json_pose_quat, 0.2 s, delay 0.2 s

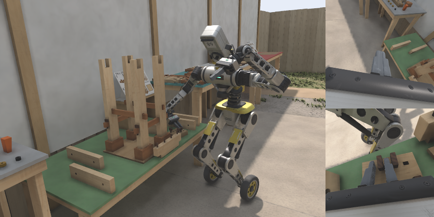R 102 -391 74, -8 81 -58, 100 10 0, 22. L 566 323 640, 80 -29 -52, -32 -95 4, 0. Base. Camera 1524 1073 846, -62 -73 -28, -75 66 -5
{"right": {"position": [0.102, -0.391, 0.074], "rotation": [0.341, -0.596, -0.658, -0.309], "gripper": 0.022}, "left": {"position": [0.566, 0.323, 0.640], "rotation": [0.094, 0.863, -0.133, 0.478], "gripper": 0.000}, "base": [0.000, 0.000, 0.000]}

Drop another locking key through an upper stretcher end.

{"right": {"position": [0.103, -0.389, 0.072], "rotation": [0.342, -0.596, -0.657, -0.309]}}
